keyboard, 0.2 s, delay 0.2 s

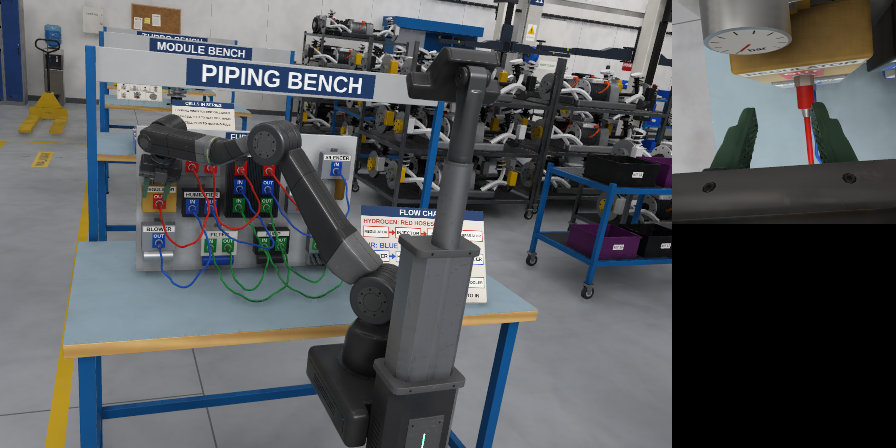R -480 476 1653, -26 91 34, 93 14 33, 45. Base. Camera 753, 3 30 95, 99 -11 0

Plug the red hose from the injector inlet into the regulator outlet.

> a14 r33 s19 i3 e1 l2 z65
